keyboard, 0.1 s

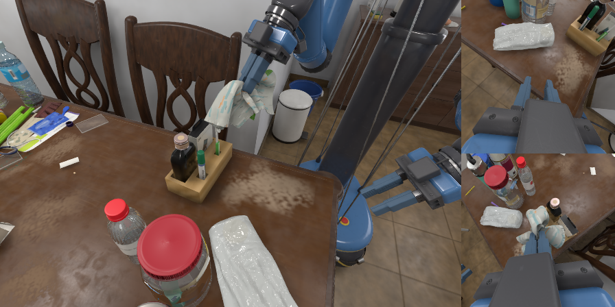R 42 260 455, -45 79 -42, -66 2 76, 6. L 298 391 255, -72 69 -8, -12 -1 99, 30. Base. Camera 558, 2 72 69, 100 -3 0

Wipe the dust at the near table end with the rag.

R> d8 f20 w4 j1 x1
